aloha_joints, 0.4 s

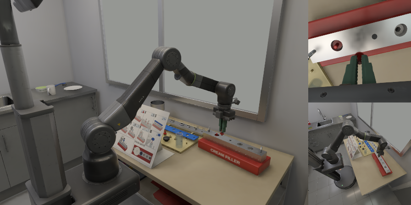R joints 13 57 54 0 69 -1, 681 -211 152, 0 0 -100, -22 -98 0, 7. Torso joints 545. Base. Camera -298 -728 665, 65 70 -32, 73 -69 -2
[0.228, 0.991, 0.948, -0.002, 1.201, -0.009, 0.06, 0.545, 0.000, 0.000, 0.000]

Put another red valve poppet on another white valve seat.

[0.350, 1.111, 0.708, -0.001, 1.321, -0.123, 0.00, 0.545, 0.000, 0.000, 0.000]
